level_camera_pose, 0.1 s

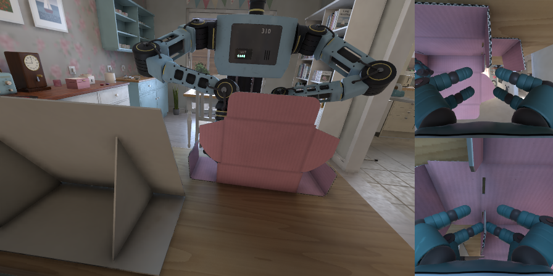R 57 293 513, -3 98 -21, 99 0 -12, 36, tips 19 -26 110, 19 26 111, -19 7 116, -19 -6 115. L 282 240 573, -9 53 -84, 99 -1 -11, 31, tips 19 23 109, 19 -24 110, -19 -23 110, -19 23 109. Base. Camera 323, 2 38 92, 100 -5 0
R514573378497598479599500488036t500500500i500500500m500500500r500500500 L570560393491553416599499489031t500500500i500500500m500500500r500500500 B500500500

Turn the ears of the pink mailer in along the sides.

R514574378497598480599500488036m500491495r500508496 L571568395488523403599500488031r500501500
